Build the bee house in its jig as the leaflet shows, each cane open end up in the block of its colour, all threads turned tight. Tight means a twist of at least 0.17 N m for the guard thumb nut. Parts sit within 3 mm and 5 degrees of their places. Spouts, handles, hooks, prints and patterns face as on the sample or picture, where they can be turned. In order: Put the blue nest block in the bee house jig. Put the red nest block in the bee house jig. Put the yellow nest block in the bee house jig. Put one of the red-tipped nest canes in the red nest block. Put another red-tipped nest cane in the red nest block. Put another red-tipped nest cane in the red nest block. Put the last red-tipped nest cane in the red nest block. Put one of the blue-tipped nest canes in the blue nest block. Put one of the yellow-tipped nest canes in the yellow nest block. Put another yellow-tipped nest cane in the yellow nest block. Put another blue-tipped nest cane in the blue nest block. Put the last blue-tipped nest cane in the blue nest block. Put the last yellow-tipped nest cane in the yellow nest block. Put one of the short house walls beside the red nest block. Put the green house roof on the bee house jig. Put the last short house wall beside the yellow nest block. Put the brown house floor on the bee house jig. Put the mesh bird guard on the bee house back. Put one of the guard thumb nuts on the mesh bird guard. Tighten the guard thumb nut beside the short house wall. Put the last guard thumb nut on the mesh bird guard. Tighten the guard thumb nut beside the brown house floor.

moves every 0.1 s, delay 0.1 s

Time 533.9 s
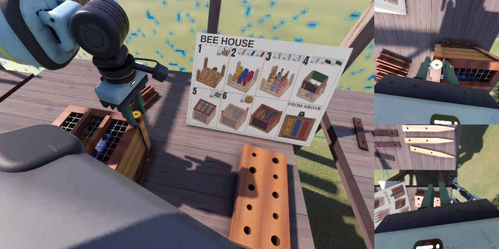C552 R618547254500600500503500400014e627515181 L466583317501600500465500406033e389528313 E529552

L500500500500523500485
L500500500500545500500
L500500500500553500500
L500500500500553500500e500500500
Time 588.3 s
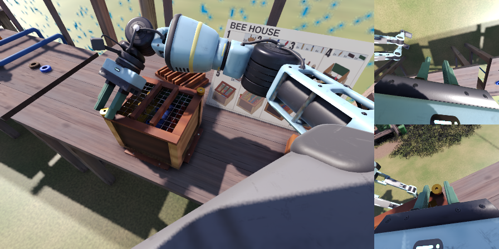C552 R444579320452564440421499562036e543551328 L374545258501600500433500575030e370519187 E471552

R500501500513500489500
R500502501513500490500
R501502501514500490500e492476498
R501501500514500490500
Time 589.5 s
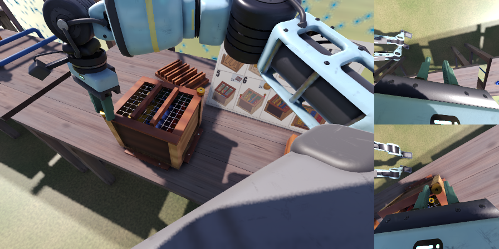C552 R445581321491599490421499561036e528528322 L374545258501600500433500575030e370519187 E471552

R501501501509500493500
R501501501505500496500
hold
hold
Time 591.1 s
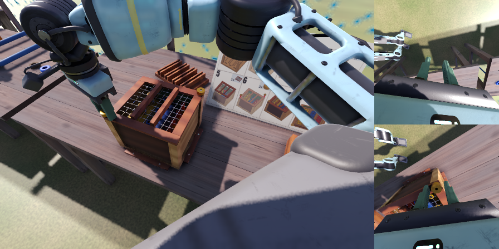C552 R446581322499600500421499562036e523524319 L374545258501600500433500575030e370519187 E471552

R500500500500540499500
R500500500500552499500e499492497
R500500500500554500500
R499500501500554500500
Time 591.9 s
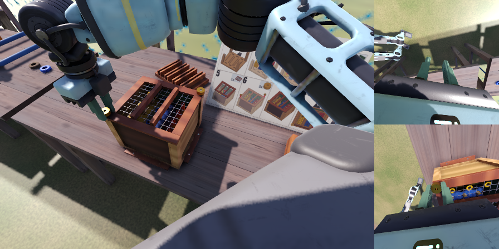C552 R446581321500600500557500582022e522519317 L374545258501600500433500575030e370519187 E471552

R500500502500554500500
R500500502501554499500
R500500502500554499500
R500500502500542500500e499491496
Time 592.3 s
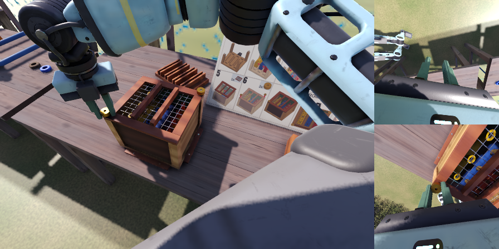C552 R445581321499600500597501525022e522516316 L374545258501600500433500575030e370519187 E471552

R501500503501528499500
R501500503501520499500
R501500503500518500500
R501500503500518500500
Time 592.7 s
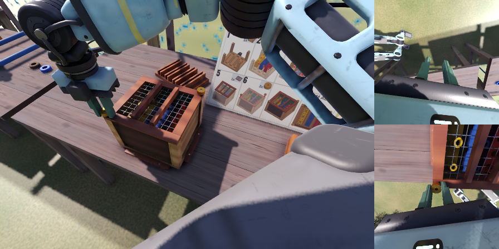C552 R445581321499600500599501483022e522513315 L374545258501600501433500575030e370519187 E471552

R501500503501519499500
R501500502501530499500
R502500502500545499500
R502500502500553499500
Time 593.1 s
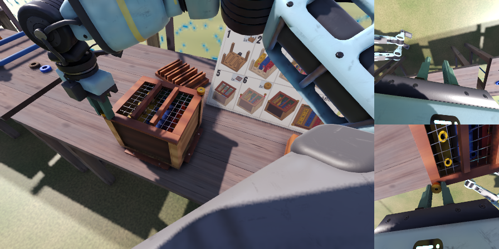C552 R445581321498600500578501438022e521511314 L374545258501600500433500575030e370519187 E471552

R502500502500552499500
R502500502500536499500
R502500502500515499500
hold
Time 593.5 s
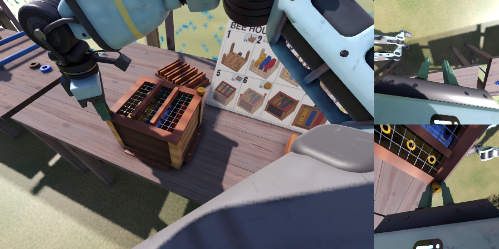C552 R445581322498600500537501407022e521509312 L374545258501600500433500575030e370519187 E471552

R503500501
hold
R500500500500500500500
hold
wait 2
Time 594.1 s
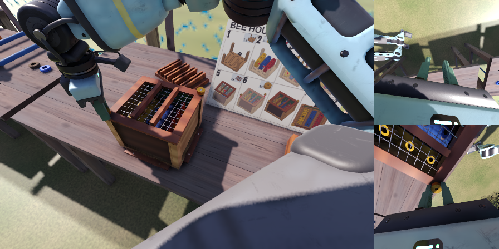C552 R445581321498600500535501407022e520508312 L374545258501600500433500575030e370519187 E471552

R501500500500496500510
R502500501500477499500
R502500501501457499500
R501500501501449500500
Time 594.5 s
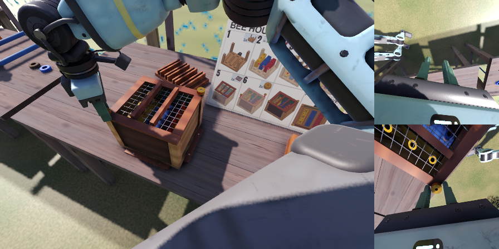C552 R445581322499600500549501413032e521509312 L374545258501600500433500575030e370519187 E471552

R500500500501448501500
R500500500501447501500
R500500500501447500500
R500500500501447500500
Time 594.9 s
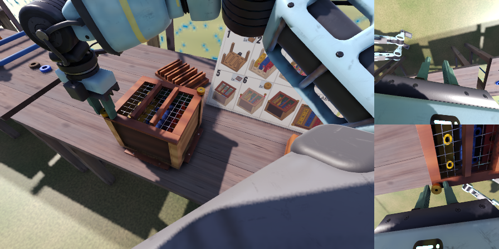C552 R446581322498600501598502482032e522514316 L374545258501600500433500575030e370519187 E471552

R500500501501447500500e501506503
R500500500501448500500
R500500500500448500500
R500500500500447501500
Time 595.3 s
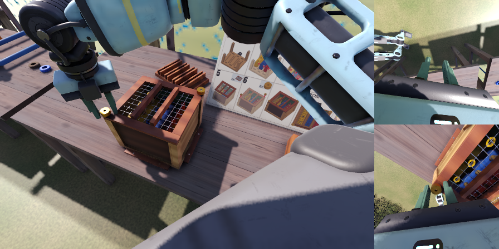C552 R446581322498600502587501549032e523516317 L374545258501600500433500575030e370519187 E471552

R500500500501447501500
R500500500501448501500
R500500500501447500500e500506502
R500500500501447500500
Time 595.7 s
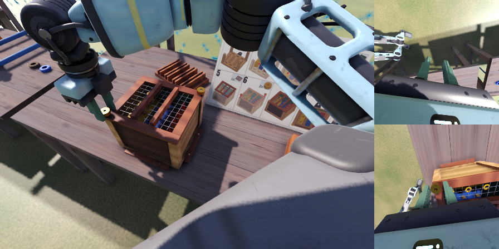C552 R446581322497600501527500596032e524520319 L374545258501600500433500575030e370519187 E471552

R499500500501447500500
R500500500501447501500
R500500499501447500500e501504501
R500500500501447500500
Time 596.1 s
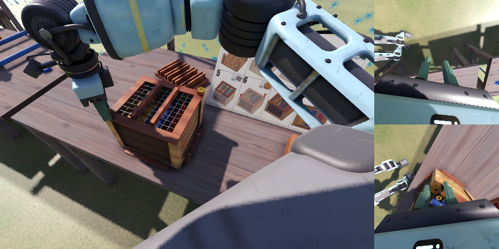C552 R445581322497600500450498586032e524523320 L374545258501600500433500575030e370519187 E471552

R500500500500447500500
R500500500500447500500
R500500500501448500500
R500500500501448501500e500501501
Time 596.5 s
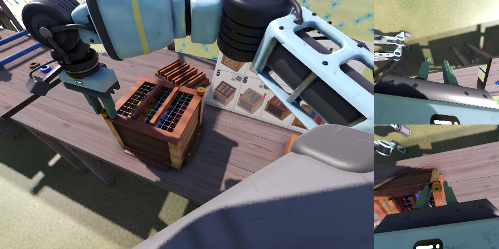C552 R446581322498600499401498515032e524527320 L374545258501600500433500575030e370519187 E471552

R500500500501448501500
R500500500501447500500
R500501500501447500500
R500500500501447500500
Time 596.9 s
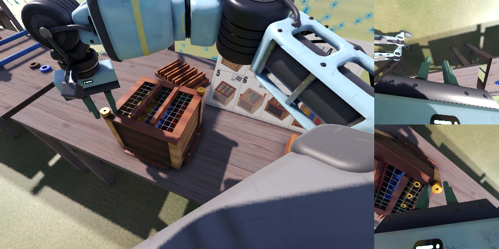C552 R446581322498600499414498448032e524527320 L374545258501600500433500575030e370519187 E471552

R500500500501451500500
R500500500500470500500
R500500500500489500500
hold
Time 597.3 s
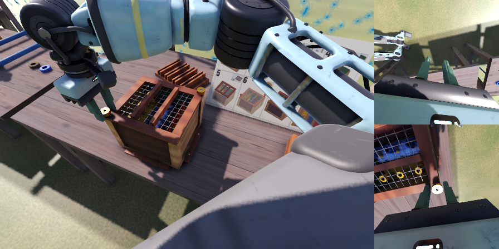C552 R446581322499600499465499406032e523529320 L374545258501600500433500575030e370519187 E471552

hold
R500500500500522500485
R500500500500544500500
R500500500500552499500e500492499
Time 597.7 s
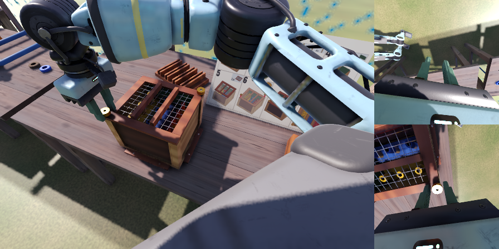C552 R445581321499600500446499416024e524529320 L374545258501600500433500575030e370519187 E471552

R501500501499553499500
R501500501499553499500
R501500501500553499500
R501500501500553499500
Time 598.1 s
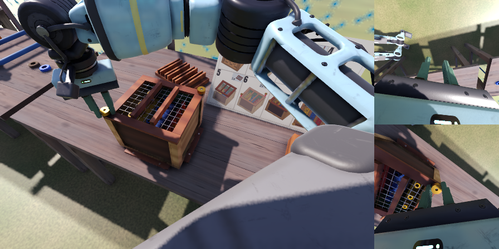C552 R446580321499600499405499470023e524526320 L374544258501600500433500575030e370518187 E471552

R501500501500553499500
R501500501500553499500
R501500500500552499500e500492498
R501500500500553499500
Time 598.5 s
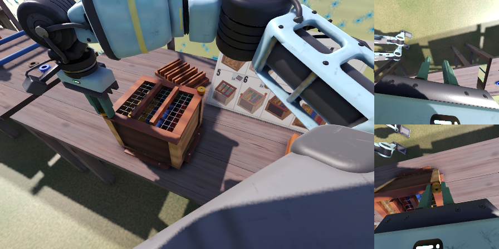C552 R446580321499600500417499556022e523524319 L374544258501600500433500575030e370518187 E471552

R501500500500553499500
R500500500499552499500
R500500500499552499500
R500500500500553499500
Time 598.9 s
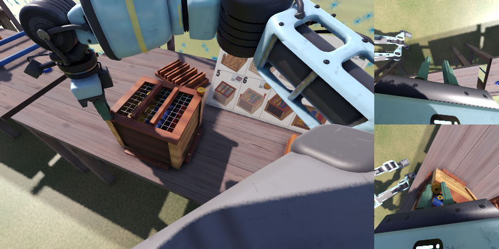C552 R446581322499600500481500598022e523522319 L374545258501600500433500575030e370519187 E471552

R500500500500553499500e501491497
R500500501499553499500
R500500501500553499500
R500500501500552499500
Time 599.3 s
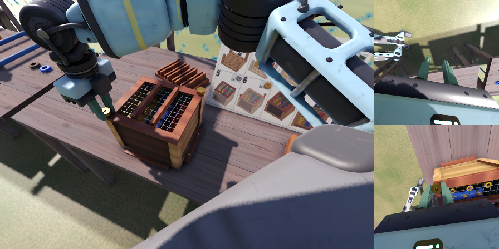C552 R445581322499600499557501582022e522519318 L374545258501600500433500575030e370519187 E471552

R500500501500552499500
R501500501500553499500e499490496
R501500501500553499500
R501500501500553499500
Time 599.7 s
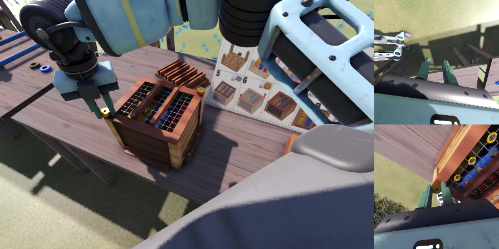C552 R445581321499600499598502518022e522515316 L374545258501600500433500575030e370519187 E471552

R501500501500553499500
R501500501499553498500
R501500501499553498500e496489493
R501500501500552498500
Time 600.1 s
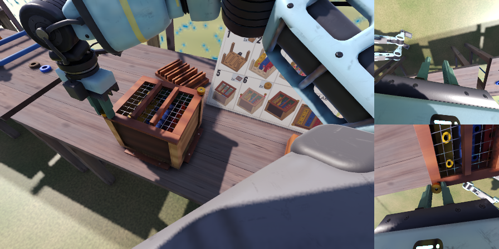C552 R445581321498600499582501442022e522511314 L374545258501600500433500575030e370519187 E471552

R501500501500549499500
R502500501500531499500
R502500500500512499500
hold
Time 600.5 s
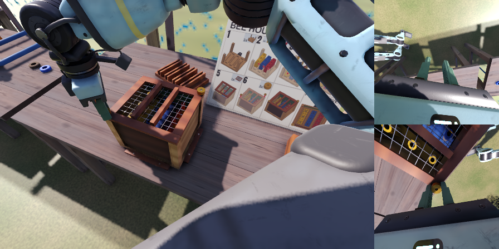C552 R445581322498600500538500407022e521509312 L374545258501600500433500575030e370519187 E471552

hold
R501500500500500500500
hold
hold
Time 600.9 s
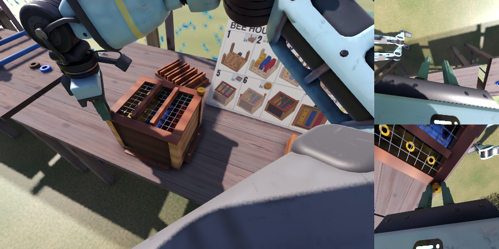C552 R445581322498600500536500407022e521509312 L374545258501600500433500575030e370519187 E471552

hold
R500500500500500500500
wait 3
R501500500500495500510
R501500500500476499500e504512507
R501500500501457500500
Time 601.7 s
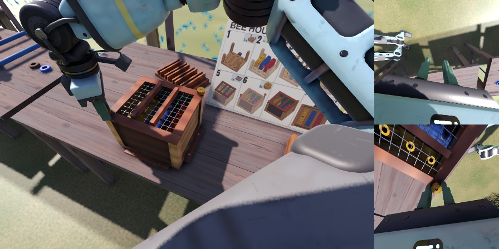C552 R445581322498600500543500410032e521511313 L374545258501600500433500575030e370519187 E471552

R501500501501449501500
R500499501501447501500
R500500500501447500500
R500500500501448500500
